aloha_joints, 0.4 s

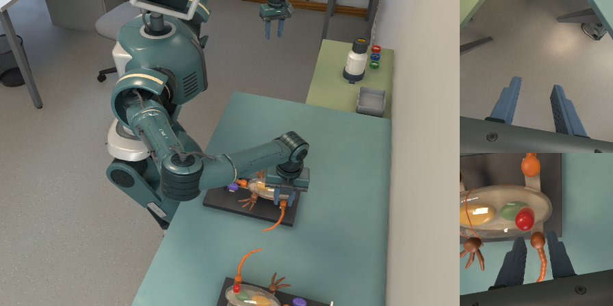R joints 107 59 -115 106 -83 78 133, 439 -290 81, -2 1 -100, 100 3 -2, 27. L joints 83 93 -69 116 97 -102 -39, 328 441 172, 0 -1 -100, -89 -47 0, 38. Torso joints 351. Base. Camera 421 -1053 1014, -12 70 -71, 98 18 1
[1.450, 1.628, -1.203, 2.019, 1.694, -1.787, -0.680, 0.35, 1.875, 1.023, -2.009, 1.852, -1.448, 1.368, 2.318, 0.24, 0.351, 0.000, 0.000, 0.000]

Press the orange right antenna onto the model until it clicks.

[1.449, 1.627, -1.203, 2.018, 1.693, -1.787, -0.681, 0.73, 1.964, 0.986, -1.932, 1.886, -1.357, 1.489, 2.343, 0.24, 0.351, 0.000, 0.000, 0.000]
